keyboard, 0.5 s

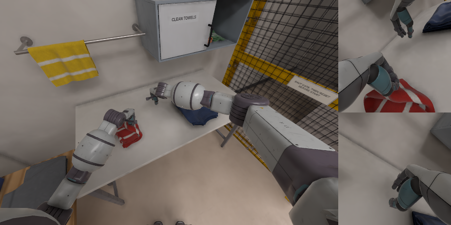R -113 649 715, -6 99 16, -37 -17 91, 32, tips 21 32 153, 30 84 155, 6 84 155. L -262 694 533, 0 100 10, 1 10 -100, 0, tips 21 -43 152, 29 -55 152, 7 -60 154. Base. Head 0 48. Camera 760, 0 74 67, 100 0 0

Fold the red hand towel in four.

L> a17 r24 s25 i10 e7 l1
